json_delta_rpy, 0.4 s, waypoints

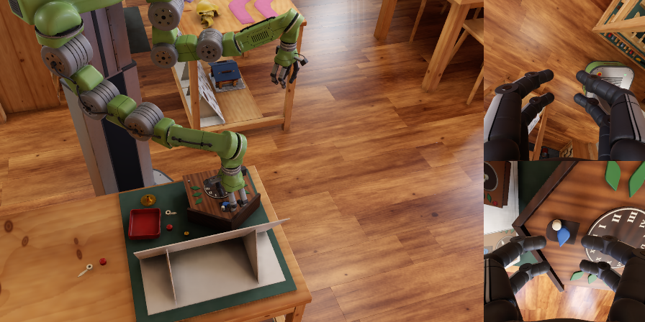R 620 -36 94, -1 0 -100, -95 33 1, 40, tips 19 -28 131, 18 28 130, -18 28 131, -18 -28 130. L 422 475 208, 0 0 -100, 0 -100 0, 29, tips 18 23 146, 18 -22 147, -18 -22 147, -18 22 147. Base. Camera 1273 -742 1277, -45 53 -72, 74 68 3

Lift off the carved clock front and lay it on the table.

{"right": {"position": {"x": 0.1, "y": 0.1, "z": 0.2}, "rotation": {"roll": -0.1, "pitch": 0.1, "yaw": 0.1}, "grip": 0.25, "thumb": {"thumb_x": -1.0, "thumb_y": 5.0, "thumb_z": 0.0}, "index": {"index_x": 0.0, "index_y": -5.0, "index_z": 0.0}, "middle": {"middle_x": 0.0, "middle_y": -5.0, "middle_z": 0.0}, "ring": {"ring_x": 0.0, "ring_y": 5.0, "ring_z": 0.0}}, "left": {"position": {"x": 0.2, "y": 0.0, "z": -0.1}, "rotation": {"roll": 0.1, "pitch": 0.0, "yaw": 0.0}, "thumb": {"thumb_x": 0.0, "thumb_y": -0.5, "thumb_z": 0.0}, "index": {"index_x": 0.0, "index_y": -0.3, "index_z": 0.1}, "middle": {"middle_x": 0.0, "middle_y": -0.3, "middle_z": 0.1}, "ring": {"ring_x": 0.0, "ring_y": 0.3, "ring_z": 0.1}}, "base": {"forward": -0.1, "left": 0.0, "turn_left": 0.0}}
